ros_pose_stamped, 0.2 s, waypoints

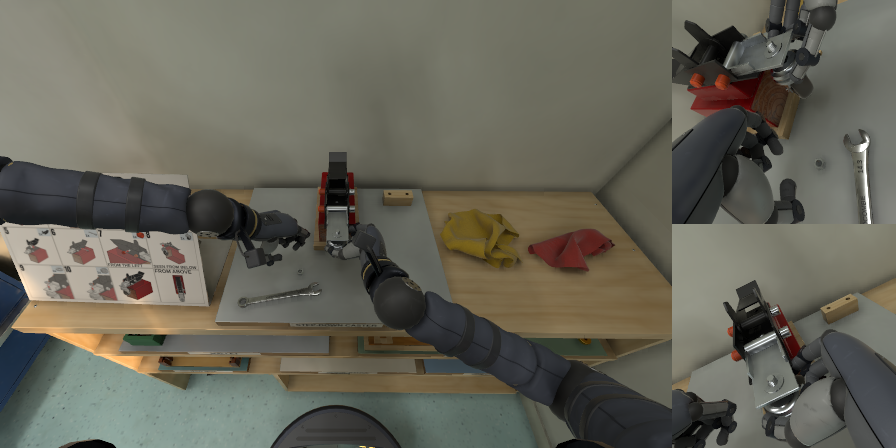R 476 -3 140, 46 71 -53, 83 -55 -1, 24, tips 15 19 124, 14 71 125, 6 45 63, -10 43 56, -22 42 51. L 467 108 96, -1 1 -100, -64 77 1, 16, tips 17 -25 106, 18 -68 108, 6 -44 74, -10 -40 66, -21 -39 60. Base. Head 0 50. Camera 127 1 606, 64 0 -77, 0 -100 0
right_pose: {position: {x: 0.4760, y: -0.0032, z: 0.1405}, orientation: {x: -0.773, y: -0.412, z: -0.424, w: 0.232}}
right_gripper: {position: 0.0237}
right_thumb: {thumb_x: 0.0151, thumb_y: 0.0193, thumb_z: 0.1241}
right_index: {index_x: 0.0142, index_y: 0.0713, index_z: 0.1251}
right_middle: {middle_x: 0.0062, middle_y: 0.0447, middle_z: 0.0630}
right_ring: {ring_x: -0.0099, ring_y: 0.0432, ring_z: 0.0561}
right_little: {little_x: -0.0219, little_y: 0.0420, little_z: 0.0506}
left_pose: {position: {x: 0.4669, y: 0.1080, z: 0.0962}, orientation: {x: 0.339, y: -0.941, z: -0.004, w: 0.002}}
left_gripper: {position: 0.0158}
left_thumb: {thumb_x: 0.0170, thumb_y: -0.0253, thumb_z: 0.1062}
left_index: {index_x: 0.0176, index_y: -0.0685, index_z: 0.1076}
left_middle: {middle_x: 0.0058, middle_y: -0.0438, middle_z: 0.0740}
left_ring: {ring_x: -0.0099, ring_y: -0.0402, ring_z: 0.0658}
left_little: {little_x: -0.0211, little_y: -0.0389, little_z: 0.0597}
base: {forward: 0.0000, left: 0.0000, turn_left: 0.000}
head: {pan: 0.000, tilt: 0.872}

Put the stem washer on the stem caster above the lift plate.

right_pose: {position: {x: 0.4756, y: -0.0038, z: 0.1410}, orientation: {x: -0.772, y: -0.412, z: -0.425, w: 0.231}}
right_gripper: {position: 0.0087}
right_thumb: {thumb_x: 0.0165, thumb_y: 0.0372, thumb_z: 0.1201}
right_index: {index_x: 0.0177, index_y: 0.0526, index_z: 0.1206}
right_middle: {middle_x: 0.0062, middle_y: 0.0448, middle_z: 0.0630}
right_ring: {ring_x: -0.0100, ring_y: 0.0434, ring_z: 0.0560}
right_little: {little_x: -0.0216, little_y: 0.0420, little_z: 0.0505}
left_pose: {position: {x: 0.4662, y: 0.0919, z: 0.0721}, orientation: {x: 0.247, y: -0.969, z: 0.002, w: -0.001}}
left_gripper: {position: 0.0159}
left_thumb: {thumb_x: 0.0169, thumb_y: -0.0254, thumb_z: 0.1062}
left_middle: {middle_x: 0.0058, middle_y: -0.0439, middle_z: 0.0741}
left_ring: {ring_x: -0.0100, ring_y: -0.0404, ring_z: 0.0653}
left_little: {little_x: -0.0216, little_y: -0.0388, little_z: 0.0597}
head: {pan: -0.003, tilt: 0.872}
